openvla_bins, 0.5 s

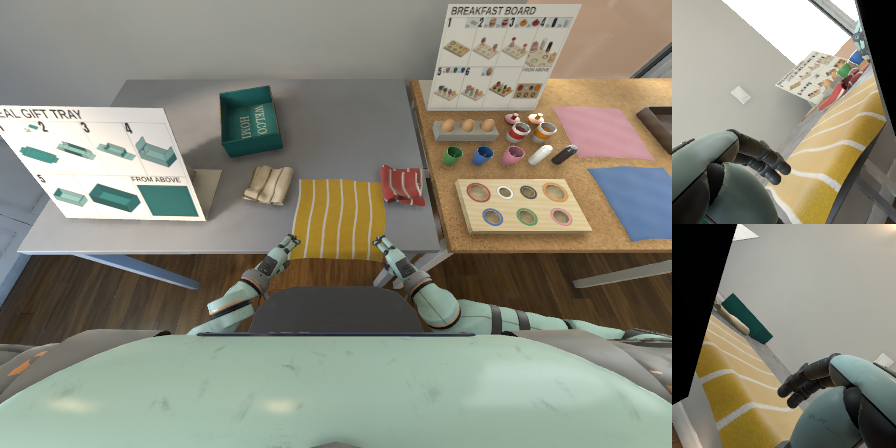R 122 81 609, -27 -10 96, -38 -90 -20, 56, tips 13 5 104, 18 74 105, 3 74 105. L -120 78 610, 27 -10 96, -39 90 20, 55, tips 12 -6 105, 18 -73 106, 3 -73 106. Base. Head 0 60. Camera 1403, 0 -43 -90

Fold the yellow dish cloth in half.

129 133 140 137 120 124 177 128 128 128 128 128 128 128 128 128 127 134 140 136 136 132 175 128 128 128 128 128 128 128 128 128 128 128 128 128 128
